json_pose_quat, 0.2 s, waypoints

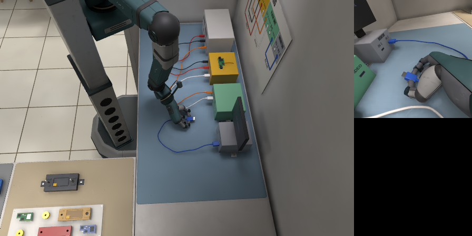R 191 -442 2, 66 -37 -66, -60 -78 -16, 7, tips 17 31 107, 20 61 109, 6 45 63. Base. Camera -171 -873 1076, 26 39 -88, 85 -53 1
{"arm": {"position": [0.191, -0.442, 0.002], "rotation": [0.060, 0.851, -0.325, 0.408], "gripper": 0.007, "thumb": [0.017, 0.031, 0.107], "index": [0.020, 0.061, 0.109], "middle": [0.006, 0.045, 0.063]}, "base": [0.000, 0.000, 0.000]}

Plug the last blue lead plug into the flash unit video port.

{"arm": {"position": [0.227, -0.459, 0.007], "rotation": [0.033, 0.805, -0.362, 0.468], "gripper": 0.000, "thumb": [0.017, 0.036, 0.103], "index": [0.021, 0.050, 0.103], "middle": [0.007, 0.044, 0.063]}, "base": [0.000, 0.000, 0.001]}
